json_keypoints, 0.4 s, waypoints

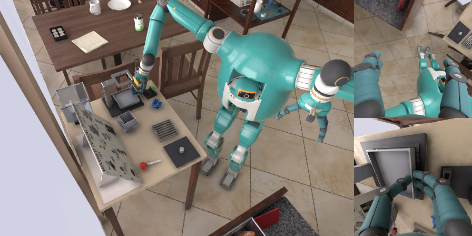R 314 -562 42, 37 -18 -91, -84 36 -41, 1, tips 0 -10 146, 12 8 146, -12 8 147. L 392 283 482, 0 0 -100, 6 -100 0, 126, tips 0 75 145, 12 -74 147, -12 -74 147. Base. Camera 1077 233 1167, -53 -34 -78, -58 81 4
{"right": {"points": [269.7, -540.8, 151.4, 322.5, -565.6, 46.1, 305.0, -558.2, 37.6], "thumb": [0.0, -10.0, 145.8], "index": [11.5, 7.7, 146.1], "middle": [-11.5, 8.0, 146.6]}, "left": {"points": [392.3, 282.7, 602.4, 396.8, 209.8, 482.4, 388.2, 355.6, 482.4], "thumb": [0.0, 75.1, 145.4], "index": [11.5, -74.1, 146.5], "middle": [-11.5, -74.1, 146.5]}, "base": [0.0, 0.0, 0.000]}

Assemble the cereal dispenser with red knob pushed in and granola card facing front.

{"right": {"points": [264.0, -542.6, 144.1, 320.7, -565.7, 40.4, 304.2, -558.5, 31.7], "thumb": [0.0, -2.4, 142.7], "index": [11.5, 2.9, 144.2], "middle": [-11.5, 2.9, 144.2]}, "left": {"points": [392.4, 282.5, 602.7, 396.8, 209.6, 482.8, 388.2, 355.5, 482.7]}, "base": [-0.1, 0.1, 0.000]}
